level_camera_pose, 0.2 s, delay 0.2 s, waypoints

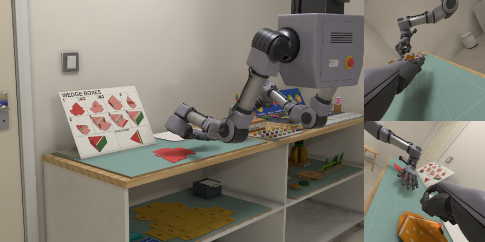R 260 413 2281, -34 94 -9, -90 -35 -25, 0, tips 33 78 95, 26 110 121, 5 40 64, -11 37 59, -27 36 54. L 109 498 2115, 28 93 25, -70 38 -61, 29, tips 56 -104 74, 30 -143 97, 5 -153 102, -20 -145 98, -44 -122 85. Base. Camera 1297, 0 17 99, 100 0 0
R565603820466594491410465475000t500500500i500500500m500500500r500500500l500500500 L527625779528593525430538439029t500500500i500500500m500500500r500500500l500500500 B500500500

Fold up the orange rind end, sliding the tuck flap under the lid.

Rm500500501 L527625779528593525430538439028 B500501498
